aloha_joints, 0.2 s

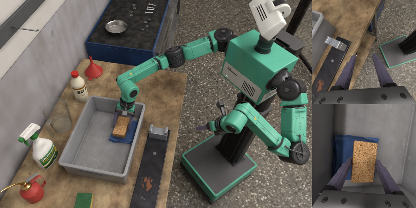R joints 72 25 -61 31 -114 68 -44, 653 -229 50, 30 4 -95, 69 -69 19, 64. L joints 30 45 -27 136 84 -92 139, 378 55 162, 1 -56 -83, -95 25 -18, 46. Torso joints 839. Camera 933 463 1116, -37 -52 -77, -83 56 2
[0.527, 0.793, -0.471, 2.382, 1.465, -1.614, 2.428, 0.57, 1.255, 0.438, -1.069, 0.535, -1.994, 1.194, -0.776, 0.80, 0.839]

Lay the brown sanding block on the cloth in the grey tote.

[0.527, 0.793, -0.471, 2.382, 1.465, -1.614, 2.428, 0.57, 1.238, 0.425, -1.068, 0.508, -1.993, 1.165, -0.789, 0.67, 0.839]
